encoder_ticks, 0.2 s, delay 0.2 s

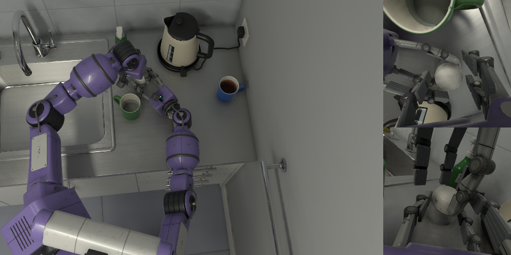R joints 87 -3 -28 30 -71 40 -102, 697 373 46, 20 96 -20, 97 -15 21, 60. L joints 68 64 -21 78 67 -95 42, 680 381 73, 15 -4 -99, -41 91 -10, 68. Torso joints 422. Camera 181 -110 1621, 29 13 -95, 61 -78 8
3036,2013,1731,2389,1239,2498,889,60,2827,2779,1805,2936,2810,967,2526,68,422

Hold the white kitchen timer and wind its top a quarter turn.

3036,2013,1732,2387,1240,2499,888,50,2825,2778,1804,2935,2809,969,2526,46,422
